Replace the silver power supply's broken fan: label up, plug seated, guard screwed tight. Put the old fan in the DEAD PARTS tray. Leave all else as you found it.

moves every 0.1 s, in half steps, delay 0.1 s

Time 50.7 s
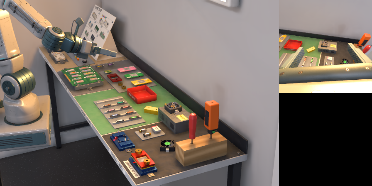C524 R466638660579541545555486417110e354579680

hold
R500494500
R500482500e500482500
R500466500e500464500
R500454500e498456500
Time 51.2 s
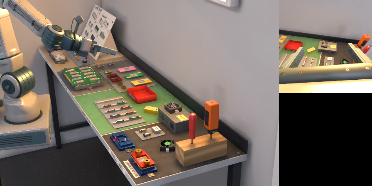C524 R467634660579541545554486417110e353575680

R500450500e496458502
R500452500e498458502
R500456500e500458500
R500464500e502458498
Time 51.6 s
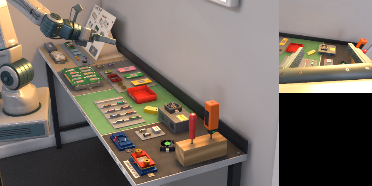C524 R466624660579541545554486417110e353568681

R500478500e506462498
hold
hold
hold
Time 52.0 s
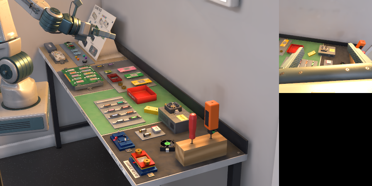C524 R467621660579541545554486417110e354561680

hold
R500498500
B502500496
B510500482
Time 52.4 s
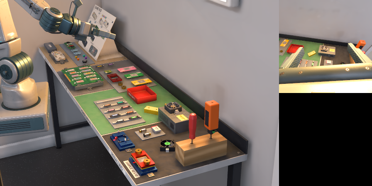C524 R467620660579541545554486417110e354561680

B520499463
R506502498 B527499449
B529499448
B524499457
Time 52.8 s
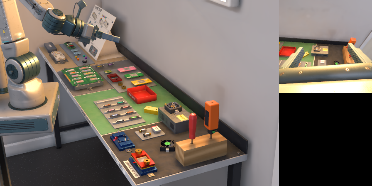C524 R474621649584541536545486412110e362561681

B515499472
hold
R497498503
hold
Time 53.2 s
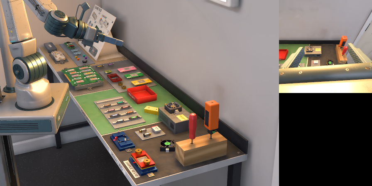C524 R477620641586541530538486409110e370561681

hold
hold
hold
hold
R511510495498502509500
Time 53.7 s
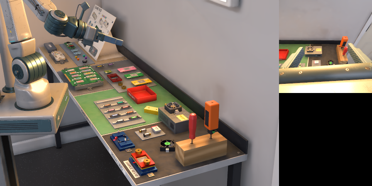C524 R477620642586541530539486409110e369561681

R523520493494502518500
R533530490489502525500
R536536488489504531500
R540536485489506533500
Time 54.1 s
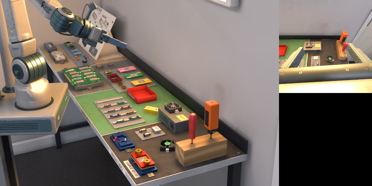C524 R481624640581552528540487409110e373561679

R540536485487506534500
R540536485487504532500
R542536484487504532500
R549542481489506533500
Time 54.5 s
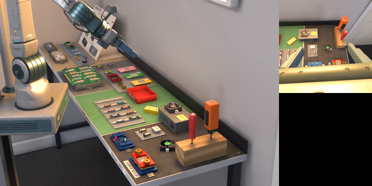C524 R490633637566573520540489409110e383560674

R559548480489504533500
R569554480492502527500
R575558479495502522462
R579558478499502513500
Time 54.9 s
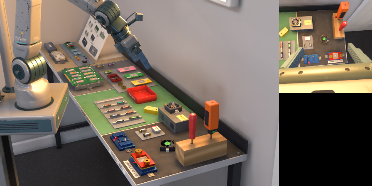C524 R502643633547587512540491409110e400562664

R583556479
R584554481505500495500
R584554483509498488500
R588554480514498478500
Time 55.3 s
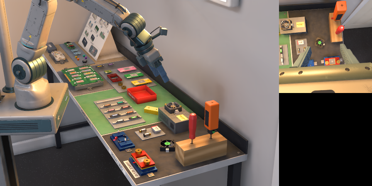C524 R522657628544589514540495409072e424573652

R588552480515498474500
R582546483516500470500
R579542486517500467500e528558416
R573538485517498467500
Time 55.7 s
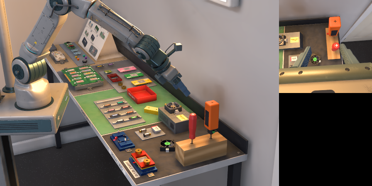C524 R541668625559577524540497408072e434584636

R568534482518498469500
R556526485514500472500
R541518491510502479500
R519506494506502488500
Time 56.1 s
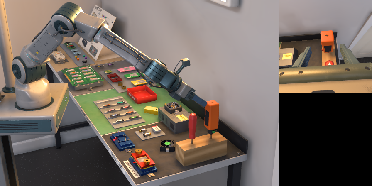C524 R555676622573560532541500409072e437598621

R506500499
hold
hold
R514512509
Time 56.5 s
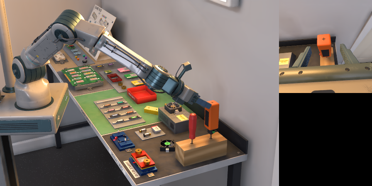C524 R556676621575558533540500408072e437599620

R529524518
R540534522
R541532519
R537528516
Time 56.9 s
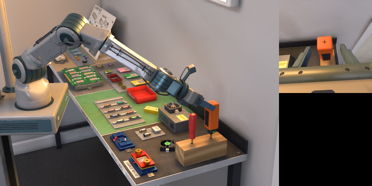C524 R562680624575558533540500408072e442604621

R532524515
R523518511
R516512509
R509506502
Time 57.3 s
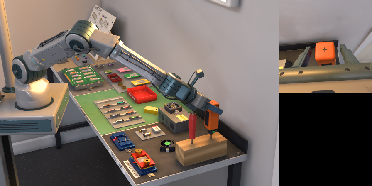C524 R569686628575558533540500408072e449610623

R502502502
hold
hold
R500500500500498500460
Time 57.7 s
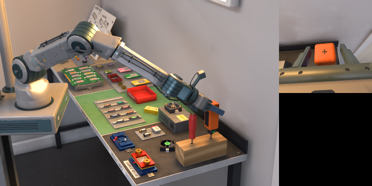C524 R570687628575558533540500408072e450611623

R500500500500498500460
R500500500500500500460
R500500500500502500490
R500500500500500500490
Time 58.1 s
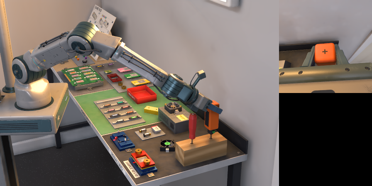C524 R570687628575558533541500409042e450611623

R500500500500500500490
hold
hold
hold
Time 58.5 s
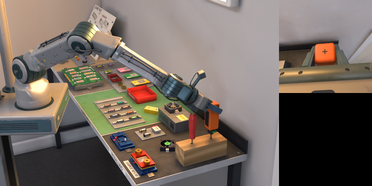C524 R570687628575558533540500408042e450611623

hold
R500500498500510500500
R501500496500520500500
R501500496500528500500
R503500493502534500500
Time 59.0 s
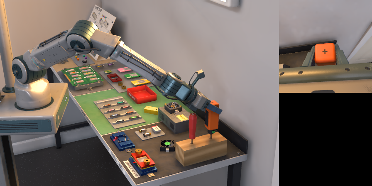C524 R570687628578557525531499405042e449610624

R502500491502536500500
R502500491502536500500
R500500492500538500500
R500500492502538500500
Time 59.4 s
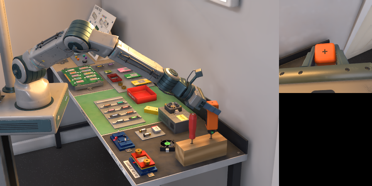C524 R570687626582558503504499400042e446609621

R500498492502536500500
R498498492502536498500
R499498494500538498500
R498498492500538500500
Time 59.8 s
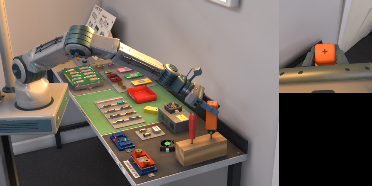C524 R570687624579557480476500403042e447612619

R498498492500536500500
R496498493500536498500
R496498493500538498500
R496498493500538500500
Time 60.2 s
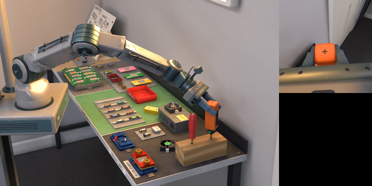C524 R569687622569558456446500416042e453613627

R497498495500536500500
R495498495500536498500
R495498495500536498500
R495498495500538498500
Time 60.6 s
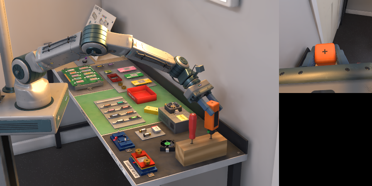C524 R568687621556558441428500431042e458615632

R495498495500538498500
R493498495500534498500
R495498497500528498500
R496498499500522498500
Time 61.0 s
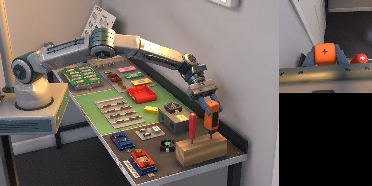C524 R567687620538558428412500453042e464621640

R498498498500512498500
hold
hold
hold
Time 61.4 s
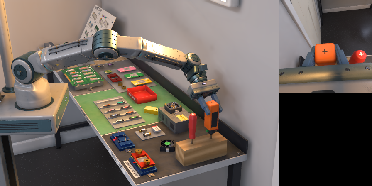C524 R566687620533558425409500460042e467624643

hold
R502496500
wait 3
R500496500500500498540
hold
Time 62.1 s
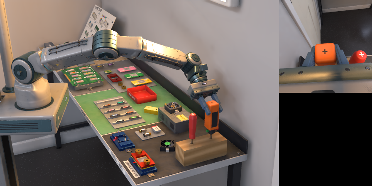C524 R567687620533558426409499459042e467624643

hold
hold
hold
hold
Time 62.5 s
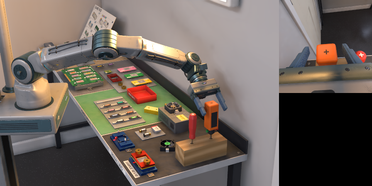C524 R567687620533558425409500459082e467624643

R498510502497500505500
R497528505493500514500
R496546509490500521500
R494556510489500525500
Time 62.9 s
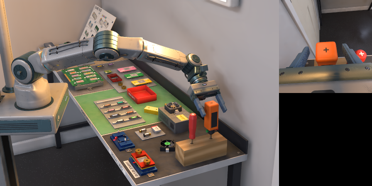C524 R566689620530557424409495460082e468626645

R492556508489500525500
R492556508487500525500
R492554510489500525500
R494546510491500523500
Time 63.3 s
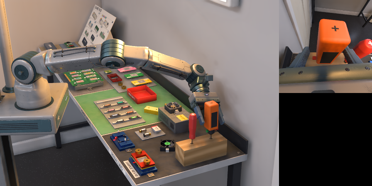C524 R565703623518555419412472461082e474640653

R495530505493500514500
hold
R498502500
R500500500500500500467
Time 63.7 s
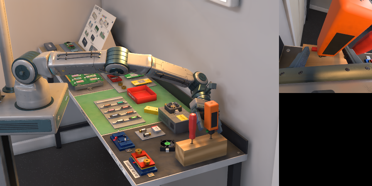C524 R564709624514554417415463462082e475645656

R500500500
hold
hold
hold
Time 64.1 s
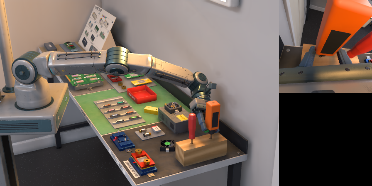C524 R564709624514554417415463462052e475645656

R500498500500500500496
hold
hold
R500498500498500500531
hold
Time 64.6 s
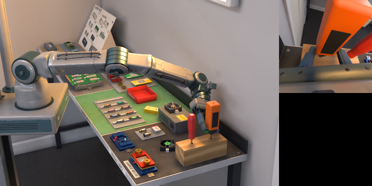C524 R564709624514554417415462462053e475645656

hold
hold
R500490498503500495500
R503474495507502488500
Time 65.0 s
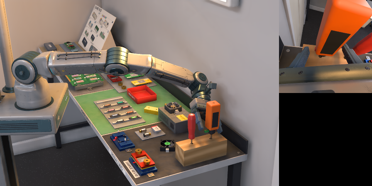C524 R564708624514553417415463462082e475645657

R504456491510504479500
R506448490511504475500
R506442490511502475500
R506442490512502473500
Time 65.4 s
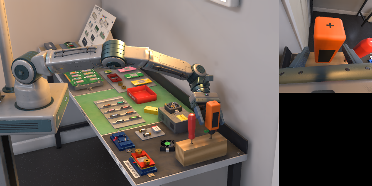C524 R565699622520556420410479462082e473636652

R506446492511502475500
R505454493510502479500
R503470495507502486500
R501486498503502493500
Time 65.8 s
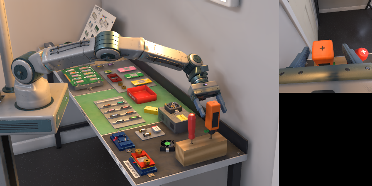C524 R566687620530558424407499463082e468625645

hold
hold
R500500500500500500490
hold
